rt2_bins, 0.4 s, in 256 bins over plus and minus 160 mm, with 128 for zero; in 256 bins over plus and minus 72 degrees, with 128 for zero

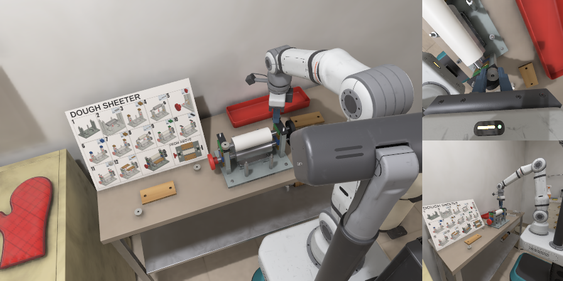R 464 18 923, 0 0 -100, 88 -48 0, 23. Base. Camera -227 367 1697, 65 -11 -75, -28 -95 -10

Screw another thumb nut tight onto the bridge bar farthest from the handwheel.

0 128 128 128 128 128 42 255 128 128 128
